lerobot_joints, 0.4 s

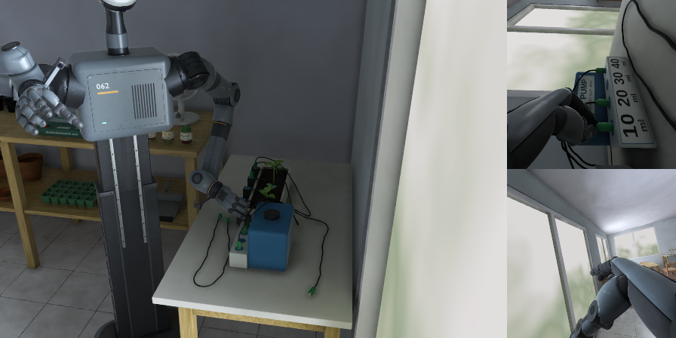R joints -52 100 76 139 -136 46 -56, 504 -207 637, 72 50 -47, 69 -58 44, 96, tips 17 -13 122, 29 106 123, 6 107 125, -18 107 121. L joints -46 49 -41 100 -89 -70 91, 196 364 94, 31 75 -58, -94 16 -29, 0, tips 15 -44 122, 24 -52 125, 6 -44 65, -13 -42 58. Torso joints 849. Base. Camera 1576 -243 997, -82 37 -43, 41 91 1
{"right_j1.pos": -51.6, "right_j2.pos": 99.9, "right_j3.pos": 76.0, "right_j4.pos": 138.6, "right_j5.pos": -136.1, "right_j6.pos": 46.0, "right_j7.pos": -55.8, "right_grip.pos": 100, "right_thumb_x.pos": 16.8, "right_thumb_y.pos": -12.7, "right_thumb_z.pos": 121.9, "right_index_x.pos": 29.1, "right_index_y.pos": 106.0, "right_index_z.pos": 123.5, "right_middle_x.pos": 5.6, "right_middle_y.pos": 107.0, "right_middle_z.pos": 124.6, "right_ring_x.pos": -18.0, "right_ring_y.pos": 106.8, "right_ring_z.pos": 121.1, "left_j1.pos": -46.0, "left_j2.pos": 48.8, "left_j3.pos": -41.0, "left_j4.pos": 100.4, "left_j5.pos": -88.6, "left_j6.pos": -70.2, "left_j7.pos": 91.2, "left_grip.pos": 0, "left_thumb_x.pos": 14.5, "left_thumb_y.pos": -43.8, "left_thumb_z.pos": 122.2, "left_index_x.pos": 23.9, "left_index_y.pos": -52.4, "left_index_z.pos": 125.3, "left_middle_x.pos": 5.6, "left_middle_y.pos": -44.3, "left_middle_z.pos": 65.2, "left_ring_x.pos": -13.5, "left_ring_y.pos": -42.4, "left_ring_z.pos": 57.6, "t1.pos": 848.9, "forward.pos": 0.0, "left.pos": 0.0, "turn_left.pos": 0.0}

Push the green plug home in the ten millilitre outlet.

{"right_j1.pos": -51.6, "right_j2.pos": 99.8, "right_j3.pos": 76.0, "right_j4.pos": 138.7, "right_j5.pos": -136.1, "right_j6.pos": 46.0, "right_j7.pos": -55.8, "right_grip.pos": 100, "right_thumb_x.pos": 16.8, "right_thumb_y.pos": -12.7, "right_thumb_z.pos": 121.9, "right_index_x.pos": 29.1, "right_index_y.pos": 105.9, "right_index_z.pos": 123.5, "right_middle_x.pos": 5.6, "right_middle_y.pos": 107.0, "right_middle_z.pos": 124.6, "right_ring_x.pos": -18.0, "right_ring_y.pos": 106.8, "right_ring_z.pos": 121.1, "left_j1.pos": -48.0, "left_j2.pos": 50.8, "left_j3.pos": -40.9, "left_j4.pos": 104.6, "left_j5.pos": -86.0, "left_j6.pos": -67.3, "left_j7.pos": 92.0, "left_grip.pos": 18, "left_thumb_x.pos": 17.4, "left_thumb_y.pos": -23.7, "left_thumb_z.pos": 123.4, "left_index_x.pos": 25.7, "left_index_y.pos": -68.4, "left_index_z.pos": 124.5, "left_middle_x.pos": 5.6, "left_middle_y.pos": -43.7, "left_middle_z.pos": 75.2, "left_ring_x.pos": -13.3, "left_ring_y.pos": -40.1, "left_ring_z.pos": 66.8, "t1.pos": 848.8, "forward.pos": -0.1, "left.pos": 0.0, "turn_left.pos": 0.0}
